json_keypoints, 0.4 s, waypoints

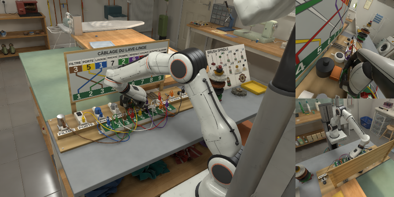R 704 -2 39, 24 -4 -97, -9 -100 2, 0, tips 23 51 155, 27 78 158, 9 64 89, -14 61 80, -31 59 72. Base. Camera -200 540 727, 70 -50 -51, -55 -83 6
{"arm": {"points": [675.7, 2.6, 155.1, 705.0, 7.7, 38.4, 703.3, -12.2, 38.8], "thumb": [23.3, 51.0, 154.6], "index": [26.6, 77.9, 157.5], "middle": [9.3, 64.4, 89.0], "ring": [-14.2, 61.4, 79.7], "little": [-31.2, 59.5, 72.3]}, "base": [0.0, 0.0, 0.000]}

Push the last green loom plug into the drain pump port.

{"arm": {"points": [672.9, 2.8, 137.9, 701.9, 7.9, 21.1, 700.1, -12.6, 21.6], "thumb": [28.4, 77.2, 140.5], "index": [31.3, 52.9, 141.2], "middle": [9.3, 64.4, 88.9], "ring": [-14.3, 61.6, 79.3], "little": [-30.7, 59.5, 72.5]}, "base": [0.1, 0.1, 0.000]}
